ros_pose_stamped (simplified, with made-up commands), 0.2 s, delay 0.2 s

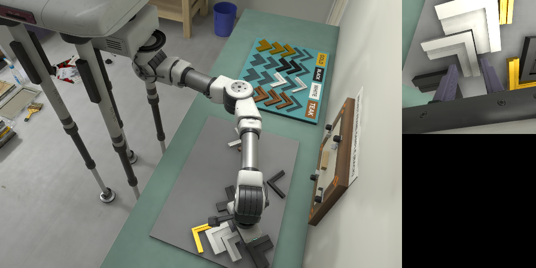R 721 -409 37, 0 0 -100, -71 71 0, 38. Base. Camera 721 -730 896, -22 58 -79, 93 36 0
pose: {position: {x: 0.7206, y: -0.4089, z: 0.0371}, orientation: {x: -0.382, y: 0.924, z: 0.001, w: 0.002}}
gripper: {position: 0.0379}
base: {forward: 0.0000, left: 0.0000, turn_left: 0.000}

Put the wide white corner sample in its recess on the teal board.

pose: {position: {x: 0.7206, y: -0.4089, z: 0.0251}, orientation: {x: -0.382, y: 0.924, z: 0.002, w: 0.001}}
